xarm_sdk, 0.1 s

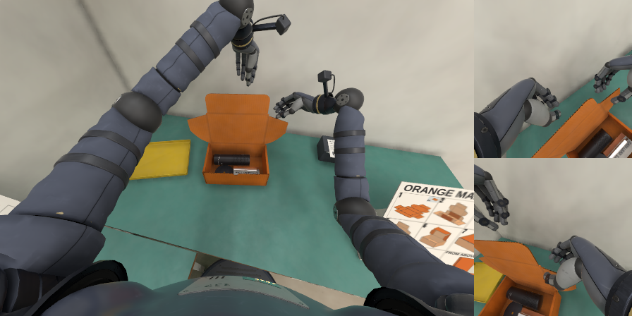R 649 -111 266, -3 77 -64, 100 4 0, 30, tips 15 24 124, 21 69 125, 4 69 125, -12 70 121, -27 72 109. L 675 6 371, -1 0 -100, -98 22 1, 9, tips 15 -34 125, 21 -55 126, 4 -61 125, -12 -55 122, -28 -58 109. Base. Head 5 52. Camera 125 6 630, 62 5 -78, 8 -100 0
right.set_servo_cartesian([648.7, -110.5, 265.8, 179.7, -50.2, 92.5])
right.set_gripper_position(267)
right.move_thumb(15.2, 24.1, 124.1)
right.move_index(20.8, 69.2, 125.2)
right.move_middle(4.0, 69.3, 125.4)
right.move_ring(-12.4, 69.7, 121.5)
right.move_little(-27.3, 72.2, 109.3)
left.set_servo_cartesian([674.7, 6.4, 370.9, 179.4, 0.1, -102.6])
left.set_gripper_position(77)
left.move_thumb(15.4, -34.4, 124.8)
left.move_index(20.8, -55.0, 125.8)
left.move_middle(4.1, -61.1, 125.5)
left.move_ring(-12.3, -55.5, 121.8)
left.move_little(-27.5, -58.0, 109.4)
base.move(0.0, 0.0, 0.0)
head.move(4.6, 51.7)

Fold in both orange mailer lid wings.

right.set_servo_cartesian([648.9, -110.6, 265.4, 179.7, -50.1, 92.5])
right.set_gripper_position(269)
right.move_thumb(15.3, 23.8, 124.1)
right.move_index(20.8, 69.3, 125.2)
right.move_middle(3.9, 69.3, 125.4)
right.move_ring(-12.4, 70.2, 121.6)
right.move_little(-27.2, 71.7, 109.3)
left.set_servo_cartesian([675.3, 7.2, 369.6, 179.6, 0.2, -102.6])
left.set_gripper_position(0)
left.move_thumb(15.4, -40.4, 124.8)
left.move_index(20.8, -50.7, 125.7)
left.move_middle(4.1, -56.1, 125.5)
left.move_ring(-12.4, -50.5, 121.8)
left.move_little(-27.5, -53.8, 109.4)
